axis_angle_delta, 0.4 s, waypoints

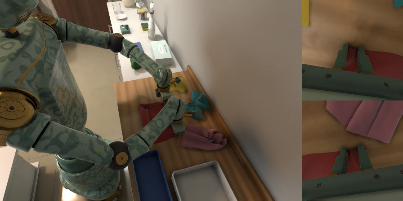R 569 -152 14, 12 0 -99, 4 -100 0, 24. L 564 42 14, 11 0 -99, 3 -100 0, 22. Base. Camera 371 -551 767, 12 63 -77, 98 -20 -1

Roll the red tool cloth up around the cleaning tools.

right position: -0.2 0.5 -0.3; rotation: -0.56 0.83 -0.01 0.7; gripper: 1.2
left position: 0.0 -0.4 -0.3; rotation: 0.90 -0.40 0.17 0.3; gripper: 1.2
base: 0.0 0.0 0.0
